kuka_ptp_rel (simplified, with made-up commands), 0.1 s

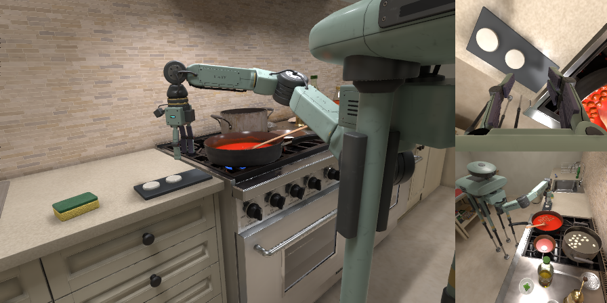R joints 0 116 -83 85 -66 97 29, 599 392 1011, 3 2 -100, 86 -52 2, 62. Torso joints 608. Base. Camera -206 433 1224, 94 -22 -27, -25 -97 -6

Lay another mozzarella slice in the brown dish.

PTP_REL {A1 -1.41, A2 -0.31, A3 -0.64, A4 -0.91, A5 0.14, A6 -0.04, A7 0.95}
